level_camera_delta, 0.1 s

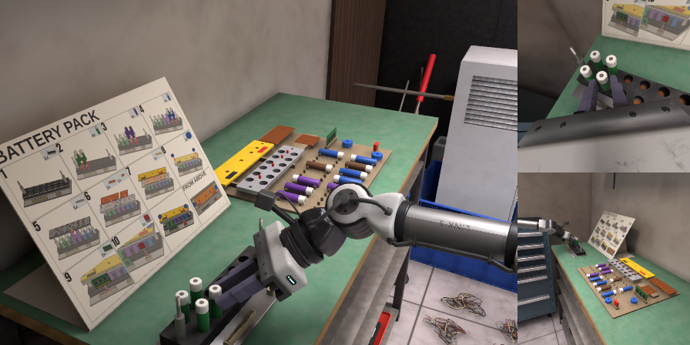R -49 491 577, -81 57 -9, -11 1 99, 24. Base. Camera 557, 0 45 89, 100 0 0

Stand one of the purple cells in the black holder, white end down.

R509476501 B500500500
